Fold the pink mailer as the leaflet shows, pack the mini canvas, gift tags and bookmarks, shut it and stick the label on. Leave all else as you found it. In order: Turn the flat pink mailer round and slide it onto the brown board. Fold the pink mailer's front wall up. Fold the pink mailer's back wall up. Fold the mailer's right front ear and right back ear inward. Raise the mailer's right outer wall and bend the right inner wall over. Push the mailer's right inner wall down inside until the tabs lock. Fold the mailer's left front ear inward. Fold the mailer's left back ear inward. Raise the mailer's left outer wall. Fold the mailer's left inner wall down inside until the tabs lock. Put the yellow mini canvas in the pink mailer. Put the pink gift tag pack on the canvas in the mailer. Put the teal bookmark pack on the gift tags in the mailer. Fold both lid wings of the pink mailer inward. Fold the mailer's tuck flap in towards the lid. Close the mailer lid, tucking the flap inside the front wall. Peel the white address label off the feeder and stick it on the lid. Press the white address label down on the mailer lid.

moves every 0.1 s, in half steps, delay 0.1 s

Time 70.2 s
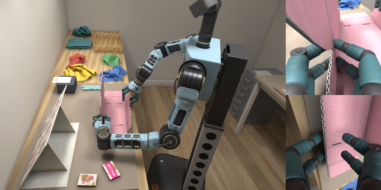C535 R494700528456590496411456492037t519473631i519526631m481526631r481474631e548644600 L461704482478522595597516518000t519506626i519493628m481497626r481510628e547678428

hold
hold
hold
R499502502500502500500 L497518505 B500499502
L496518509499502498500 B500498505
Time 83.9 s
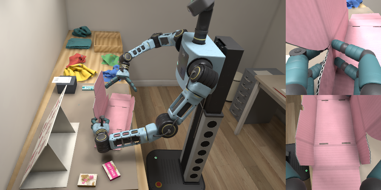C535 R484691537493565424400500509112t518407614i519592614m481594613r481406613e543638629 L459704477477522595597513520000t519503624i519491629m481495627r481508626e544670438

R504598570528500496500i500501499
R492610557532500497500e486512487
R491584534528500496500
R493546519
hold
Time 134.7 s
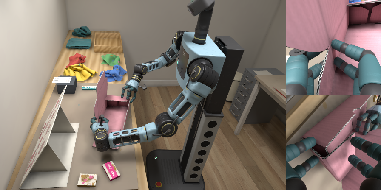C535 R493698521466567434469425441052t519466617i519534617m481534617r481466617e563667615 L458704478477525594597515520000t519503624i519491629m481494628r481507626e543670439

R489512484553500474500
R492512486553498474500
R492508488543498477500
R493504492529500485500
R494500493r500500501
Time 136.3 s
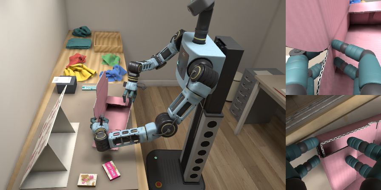C535 R497701519489591460478459411040t519471615i519527615m481528616r481470617e544668603 L458704478477525594597515520000t519503624i519491629m481494628r481507626e543670439

Rm500507501r500496499
Rm500507501r500495500
Rm500503500r500497499
hold
L498502499500500500500
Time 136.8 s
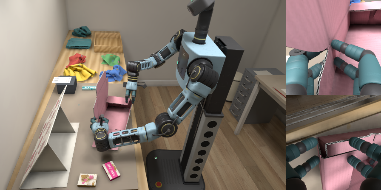C535 R499701520496592461492460408048t519468615i519532615m481532616r481468616e542666603 L458704478477525594597515520000t519503624i519491629m481494628r481507626e543670439

hold
hold
Rm500499500
Rm500499500
Rt500503497i500497497m500496497
R505504503493500510500t500503499i500495499m500496499r500504499 L500506500
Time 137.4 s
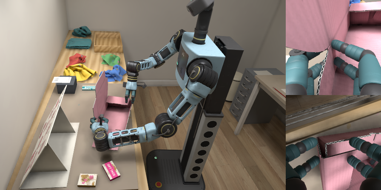C535 R499701520496592461492461408048t519468615i519532615m481532616r481468615e542666603 L458704478478525594597514519000t519503624i519491629m481494628r481507627e543670439

R512510505485502525500t500508498i500488496m500488496r500513496 L500508500
R514514506492504536500t500511496i500482493m500482493r500520491 L500512500
R511516503509506539500t500515493i500478488m500477488r500525486 L500516500
R506516498526506538500t500508496i500488494m500486493r500515492
R501516496535508535500t500494499i500510501m500506499r500494498
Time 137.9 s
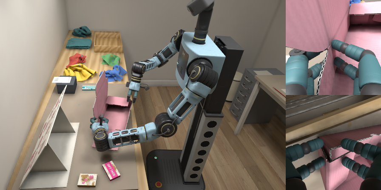C535 R500702521477588459498458409013t519483609i519512607m481519610r481482610e549667608 L458704478477525594597515519000t519503624i519491629m481494628r481507626e542669439

R501514496531506528500i500516504m500509500r500490499
Rt500492501m500510501r500490499
Rm500508502r500495500
Ri500503501m500507503r500499501
R496504499502502499500
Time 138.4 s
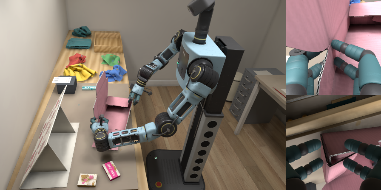C535 R500704520462589473501472404034t519475610i519525609m481524608r481475609e548669605 L458704478477525594597515519000t519503624i519491629m481494628r481507626e542669439

hold
Rm500507502
R496506499
R494506500m500507502
R489508499502500499500
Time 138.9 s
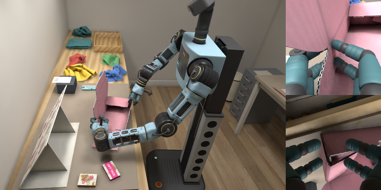C535 R500704520462589474500472404035t519475610i519526610m481525609r481474610e548669604 L458704478477525594597515519000t519503624i519491629m481494628r481507626e542669439

R485508498502500501500
R480510497503502503500
R479510498
R479512500504502501500m500507502
R480510502504502499500
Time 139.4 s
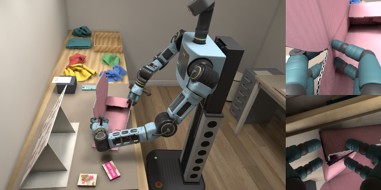C535 R498704520460588474501472404035t519475610i519526610m481526610r481474610e548669603 L458704478477525594597515519000t519503624i519491629m481494628r481507626e542669439

R480508502505502496500
R478508502
R480504502505502494500m500504500
Rm500503500
R489502499m500501499
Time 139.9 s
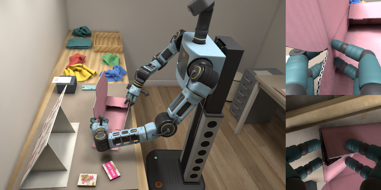C535 R495705521461589477499475403035t519475610i519525610m481527612r481474610e546669602 L458704478477525594597515519000t519503624i519491629m481494628r481507626e542669439

Rm500500499
hold
Ri500501501m500500499r500501500
Rr500501499
R496504499505502496500m500500498
R494508502517504487500i500502501
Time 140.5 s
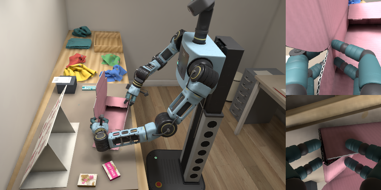C535 R494705521462590478499476403034t519475610i519525610m481526610r481474610e545669601 L458704478477525594597515520000t519503624i519491629m481494628r481507626e542669439

R494510502528506475500
R494512502534508467500
R498512501537508462500
R501514502536508460500m500502501
R502516501534506459500
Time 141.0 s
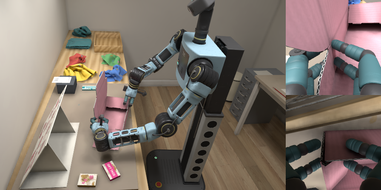C535 R494707522478598497492495400035t519475610i519526610m481525609r481475609e538669592 L458704478477525594597515520000t519503624i519491629m481494628r481507626e543669439

R502518501530504460500r500499500
R502518501520502467500t500504499i500496499m500500501r500500501
R502516501505500480500r500501500
R501512504491500490500t500504500i500494499r500501500
R500512506482500497500t500505500i500495499r500500499
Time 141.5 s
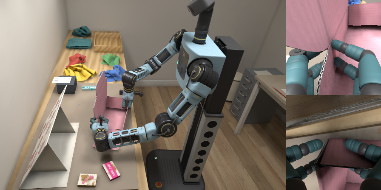C535 R496710522501599511491511401029t519478609i519523610m481525610r481475610e533667582 L458704478477525594597515520000t519503624i519491629m481494628r481507626e543670439

R500510506481502499500t500505500i500495500r500499500
R500512506484500501500t500505500i500495500r500499500
R497512505t500505500i500495500
R497514505t500505500i500495500
R499518504t500505500i500495500
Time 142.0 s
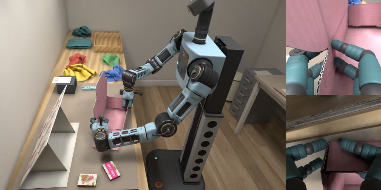C535 R496712523500600501491501400014t519486609i519516609m481525610r481475609e536669586 L458704478477525594597515520000t519503624i519491629m481494628r481507626e543669439

R500524506t500505500i500495500
R499526504500502500500t500505500i500495500
Rt500505500i500495500
Rt500505500i500495500
R496504501t500504500i500495500
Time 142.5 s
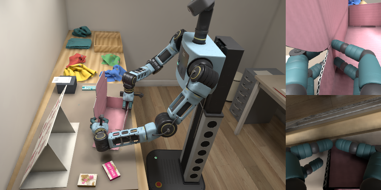C535 R496716524500600501491501400002t519492609i519510609m481525610r481475609e537669587 L458704478477525594597515520000t519503624i519491629m481494628r481507626e543670439

Ri500495500
Rt500501499i500498498m500497499r500503499
hold
R498502501t500502498i500498497m500496498r500504498
hold
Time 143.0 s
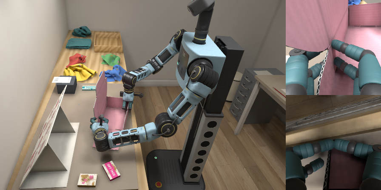C535 R496716524500600501491501400000t519495609i519508609m481524609r481477609e537669587 L458704478477525594597515520000t519503624i519491629m481494628r481507626e543670439

Rr500502499
Ri500497499
hold
hold
hold
Rt500502499i500497498
hold
Rt500501499i500498498
hold
hold
hold
hold
hold
hold
hold
hold
Rt500501499
hold
Ri500499498
hold
Ri500499499
hold
hold
hold
hold
hold
Ri500498499
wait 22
R498500501
hold
R499498502498498501500
L500516500
R499498502
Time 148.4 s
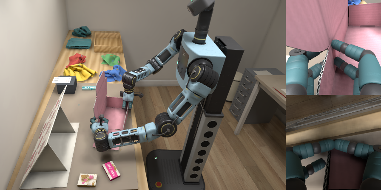C535 R496716524500600501491501400000t519495608i519508609m481523609r481479608e537669587 L458704478477525594597515520000t519503624i519491629m481494628r481507626e543670439

R499498502
hold
hold
hold
hold
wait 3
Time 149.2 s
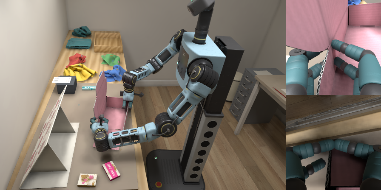C535 R496716524500600500492500400000t519495608i519508609m481523609r481479608e537669588 L458704478477525594597515520000t519503624i519491629m481494628r481507626e543670439

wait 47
R497502505
R497502511
R498500515500498500500
R498500515
R498500515
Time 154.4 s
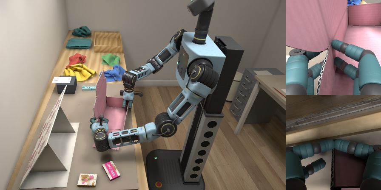C535 R496716526500600500492500400000t519495608i519508609m481523609r481479608e538669590 L458704478477525594597515520000t519503624i519491629m481494628r481507626e543670439

R498500513
R499500511
R498502507
hold
hold
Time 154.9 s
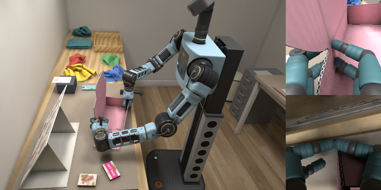C535 R496716528500600500493500400000t519495608i519508609m481523609r481479608e538669591 L458704478477525594597515520000t519503624i519491629m481494628r481507626e543670439

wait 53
R496502501499498498500t500499500i500500499
R494502502t500490501i500508501m500499500r500499501
R492504502500498500500t500484500i500514500
R492506500t500484500i500515500
R494510500t500490500i500513500r500499501
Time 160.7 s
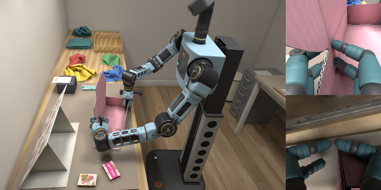C535 R495716529500600500494500400016t519484609i519516609m481523609r481478608e538669591 L458704478477525594597515520000t519503624i519491629m481494628r481507626e543669439

R496512499i500509500
R498514501
R498516501i500502500
R498516501m500499501
Rt500501500i500501500
